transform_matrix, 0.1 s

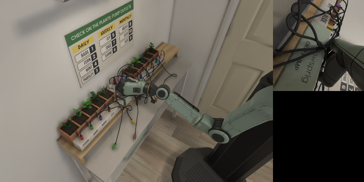R 374 -635 170, -1 -99 -16, 99 -3 13, 0, tips 19 42 129, 25 67 131, 8 54 75, -13 52 67. Base. Camera 733 49 884, -39 -58 -72, -83 56 0
matrix: 0.130 0.991 -0.011 0.374 0.158 -0.032 -0.987 -0.635 -0.979 0.126 -0.161 0.170; gripper: 0.000; thumb: 0.019 0.042 0.129; index: 0.025 0.067 0.131; middle: 0.008 0.054 0.075; ring: -0.013 0.052 0.067
base: 0.000 0.000 0.000

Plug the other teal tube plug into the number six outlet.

matrix: 0.125 0.992 -0.011 0.374 0.165 -0.031 -0.986 -0.635 -0.978 0.122 -0.168 0.165; thumb: 0.024 0.052 0.123; index: 0.026 0.059 0.125; middle: 0.008 0.053 0.081; ring: -0.013 0.050 0.072
